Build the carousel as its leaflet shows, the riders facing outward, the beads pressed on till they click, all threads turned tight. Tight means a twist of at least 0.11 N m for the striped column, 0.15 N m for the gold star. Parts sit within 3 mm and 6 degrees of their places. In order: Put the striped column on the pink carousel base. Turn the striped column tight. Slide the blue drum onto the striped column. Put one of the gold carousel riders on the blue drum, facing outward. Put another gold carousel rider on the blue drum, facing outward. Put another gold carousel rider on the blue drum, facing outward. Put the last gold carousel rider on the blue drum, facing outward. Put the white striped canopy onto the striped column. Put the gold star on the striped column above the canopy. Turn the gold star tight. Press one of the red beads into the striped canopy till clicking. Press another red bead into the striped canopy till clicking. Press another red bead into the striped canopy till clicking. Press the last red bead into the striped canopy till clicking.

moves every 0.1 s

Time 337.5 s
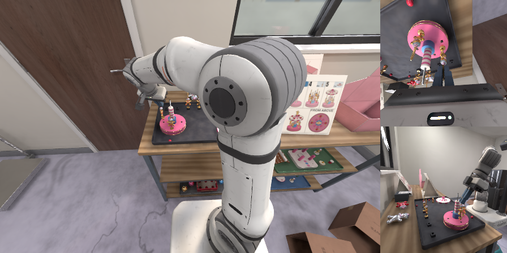C545 R460593381511587548403499524004e513520285

hold
R500502499
hold
hold
R500501500
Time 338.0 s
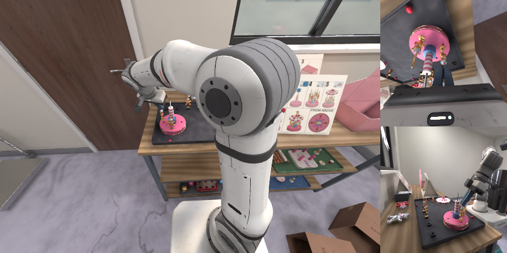C545 R460595380513588547404499528004e512520286

R499502500
R499502500
R499502500
R500503500
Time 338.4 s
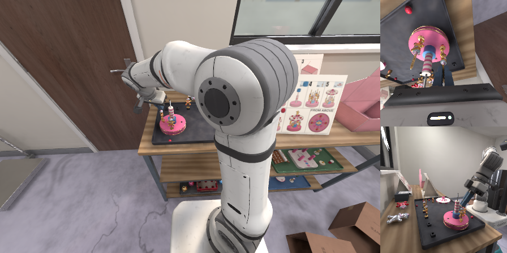C545 R459596380513588546404499528004e512520286

R500504500
R500504500
R500503500
hold
